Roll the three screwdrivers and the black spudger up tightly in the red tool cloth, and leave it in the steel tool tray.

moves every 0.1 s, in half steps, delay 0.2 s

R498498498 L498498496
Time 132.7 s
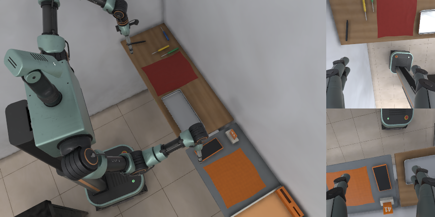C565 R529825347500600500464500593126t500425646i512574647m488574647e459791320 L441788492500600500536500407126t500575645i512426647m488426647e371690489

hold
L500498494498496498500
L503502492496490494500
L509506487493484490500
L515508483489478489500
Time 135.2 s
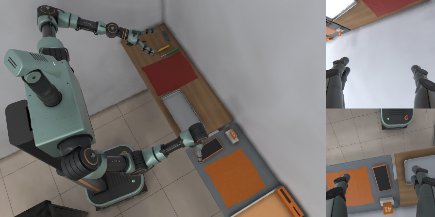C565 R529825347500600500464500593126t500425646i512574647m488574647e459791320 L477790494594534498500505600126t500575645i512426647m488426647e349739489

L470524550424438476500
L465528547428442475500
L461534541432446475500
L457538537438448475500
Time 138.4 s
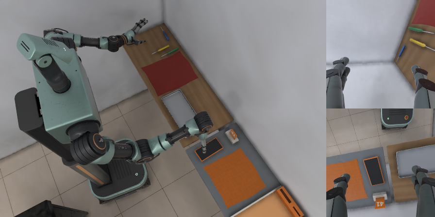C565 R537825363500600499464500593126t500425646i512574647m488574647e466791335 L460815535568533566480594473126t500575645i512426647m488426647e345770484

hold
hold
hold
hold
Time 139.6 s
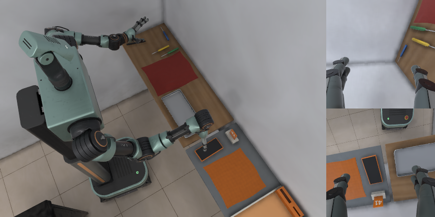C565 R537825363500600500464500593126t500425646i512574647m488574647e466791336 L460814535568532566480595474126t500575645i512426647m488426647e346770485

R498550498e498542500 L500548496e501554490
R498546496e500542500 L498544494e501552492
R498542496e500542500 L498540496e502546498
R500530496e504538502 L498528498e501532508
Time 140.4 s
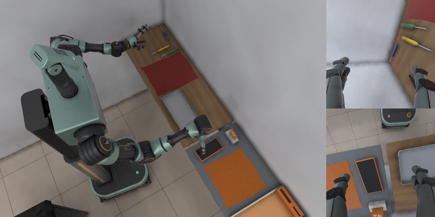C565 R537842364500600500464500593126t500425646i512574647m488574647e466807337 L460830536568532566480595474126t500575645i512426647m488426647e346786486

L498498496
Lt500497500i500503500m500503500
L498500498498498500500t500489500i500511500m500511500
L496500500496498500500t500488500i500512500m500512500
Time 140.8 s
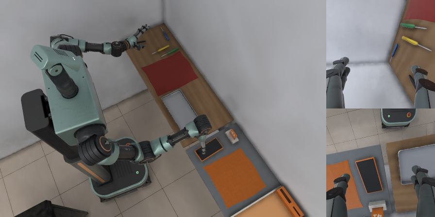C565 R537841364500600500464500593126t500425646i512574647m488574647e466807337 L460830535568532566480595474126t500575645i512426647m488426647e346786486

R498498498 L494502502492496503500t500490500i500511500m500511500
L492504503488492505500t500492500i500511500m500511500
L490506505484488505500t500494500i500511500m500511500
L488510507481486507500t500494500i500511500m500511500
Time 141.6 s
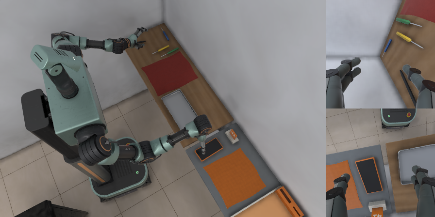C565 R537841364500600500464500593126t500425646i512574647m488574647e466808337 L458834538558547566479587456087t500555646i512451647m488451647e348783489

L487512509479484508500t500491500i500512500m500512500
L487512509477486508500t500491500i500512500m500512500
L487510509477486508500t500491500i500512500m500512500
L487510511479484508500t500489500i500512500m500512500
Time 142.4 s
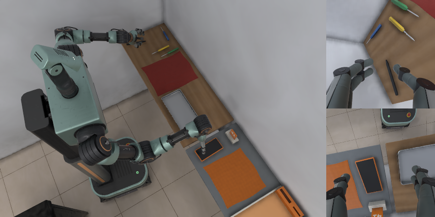C565 R537841364500600500464500593126t500425646i512574647m488574647e466808337 L452841543538573557484566426039t500534646i512478647m488478647e354781494

L487512509479486508500t500497500i500501500m500501500
L487510511479484508500t500497500
L487512511479484508500t500497500
L487512511479484508500i500499500m500499500
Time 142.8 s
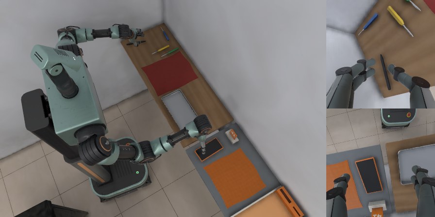C565 R537841364500600500464500593126t500425646i512574647m488574647e466808337 L449844545527584547489552415025t500524645i512482646m488482646e358782495

L487512511477486508500
L489512509479486508500
L487514509479484508500
L487512511479484508500
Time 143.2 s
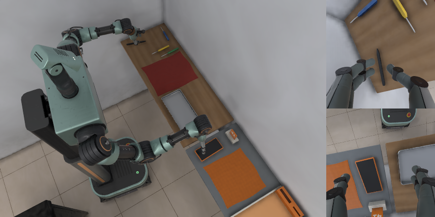C565 R537841364500600500464500593126t500425646i512574647m488574647e466808337 L447848548518592535496536407024t500521645i512480647m488480647e364785496

L487512511479486508500
L487514511479486508500
L487514511479484508500
L487512511479484508500
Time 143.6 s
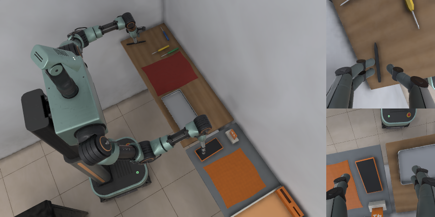C565 R537841364500600500464500593126t500425646i512574647m488574647e466808337 L444851550509597521506520402024t500521645i512480647m488480647e371788496

L489510509482488507500
L490508507486490505500
L492504503490492505500
L494502500494496502500
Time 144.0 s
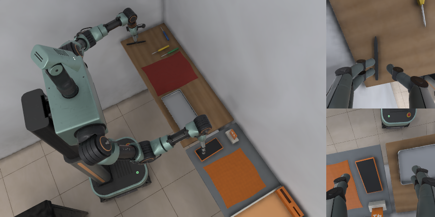C565 R537841364500600500464500593126t500425646i512574647m488574647e466808337 L442855552502600506515505401024t500521645i512480647m488480647e381789496

L496500498496498500500
hold
hold
L494504502502498502500
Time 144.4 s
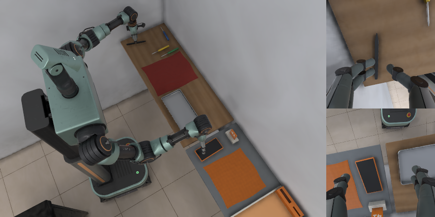C565 R537841364500600500464500593126t500425646i512574647m488574647e466808337 L441856553500600500519500402024t500521645i512480647m488480647e385788496

L493512509502496502500
L491524513502494500500
L491532513502494500500
L494530506
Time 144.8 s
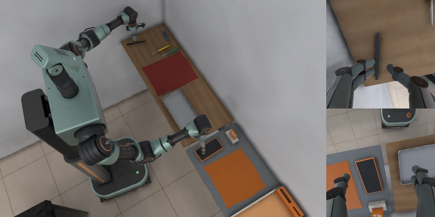C565 R537841364500600500464500593126t500425646i512574647m488574647e466808337 L440858554500600500521500402024t500521645i512480647m488480647e386789496

L498522502
L500510498
hold
hold
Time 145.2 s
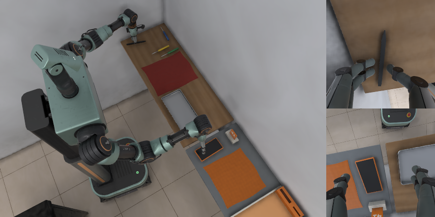C565 R537841364500600500464500593126t500425646i512574647m488574647e466808337 L439864556500600500523500403024t500521645i512480647m488480647e390789495

hold
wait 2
L498498496
L498502496
L498506498
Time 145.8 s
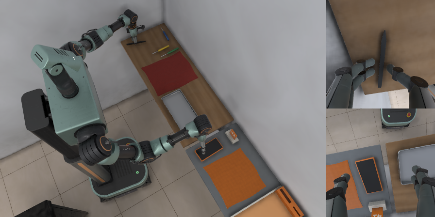C565 R537841364500600500464500593126t500425646i512574647m488574647e466808337 L439865556500600501523501403024t500521645i512480647m488480647e390790495

L500508498
L500508496
L500506496
L500496498
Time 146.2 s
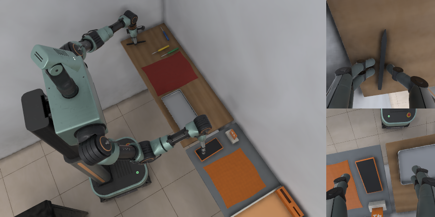C565 R537841364500600500464500593126t500425646i512574647m488574647e466808337 L439867556499600501523501403024t500521645i512480647m488480647e391790494

hold
hold
hold
hold
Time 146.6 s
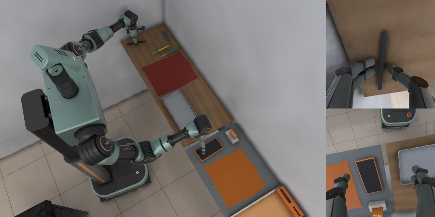C565 R537842364500600500464500593126t500425646i512574647m488574647e466808337 L439867557499600501523501403024t500521645i512480646m488480647e391790495

hold
L498500496
Lt500497500i500504500m500504500
Lt500496500i500505500m500505500
hold
L498502498t500496500i500505500m500505500
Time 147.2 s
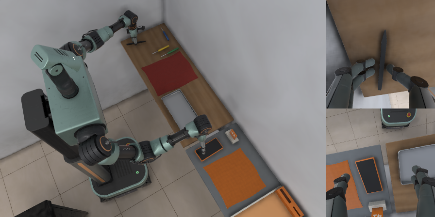C565 R537841364500600500464500593126t500425646i512574647m488574647e466808337 L439867556500600501523501403023t500520645i512481647m488481647e391790494

Lt500496500i500505500m500505500
Li500505500m500505500
Lt500496500i500505500m500505500
Lt500496500i500505500m500505500
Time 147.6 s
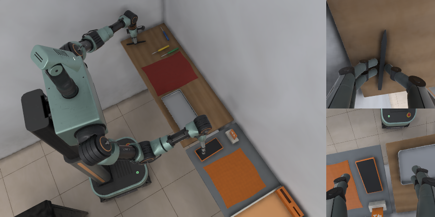C565 R537841364500600500464500593126t500425646i512574647m488574647e466808337 L439867556500600501523501403013t500516645i512486647m488486647e391790495

Lt500496500i500505500m500505500
Lt500499500i500501500m500501500
Lt500496498i500503498m500503498
Lt500495498i500504498m500504498
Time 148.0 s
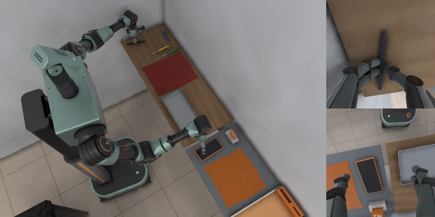C565 R537841364500600500464500593126t500425646i512574647m488574647e466808337 L439866556500600501523501403007t500514646i512491647m488490647e391790495

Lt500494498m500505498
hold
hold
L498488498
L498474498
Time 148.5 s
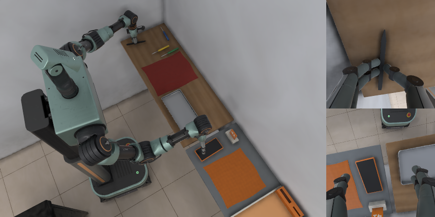C565 R537841364500600500464500593126t500425646i512574647m488574647e466808337 L439867556500600501523501403006t500514645i512491647m488491647e392790495

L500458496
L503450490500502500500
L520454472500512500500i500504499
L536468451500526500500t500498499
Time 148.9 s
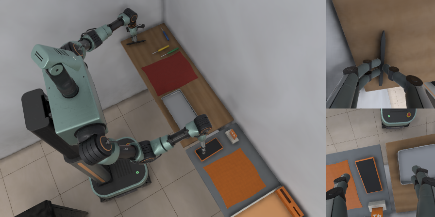C565 R537841364500600500464500593126t500425646i512574647m488574647e466808337 L439861556500600501523501403000t500511644i512493646m488493646e389789495

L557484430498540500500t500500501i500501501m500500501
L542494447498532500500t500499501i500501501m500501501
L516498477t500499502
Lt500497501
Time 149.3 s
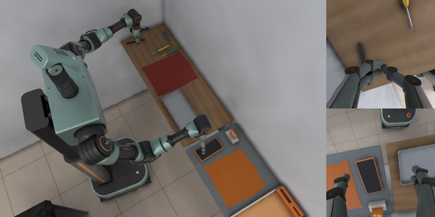C565 R537841364500600500464500593126t500425646i512574647m488574647e466808337 L448856545500600500502500400000t500509644i512495646m488495646e387791494

Lt500501500
L494498500500498500500t500500499
L489500509502492500500t500504500i500496500m500496500
L480502522502484500500t500509500i500489500m500489500
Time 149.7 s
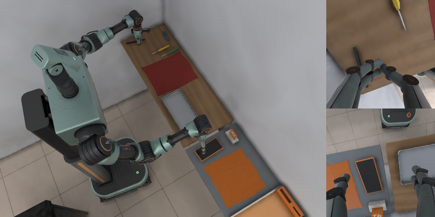C565 R537841364500600500464500593126t500425646i512574647m488574647e466808337 L449856545500600500500500400000t500508645i512496646m488495646e388792493

L465506541502474500500t500512500i500485500m500486500
L458508549504470500500t500510500
L465508539504476500500
L476504526502482500500
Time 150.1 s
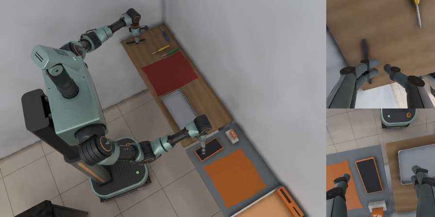C565 R537842364500600500464500593126t500425646i512574647m488574647e466808337 L443857551499600501514501401015t500517645i512485646m488485646e387790494

L489500511m500498500
hold
hold
hold
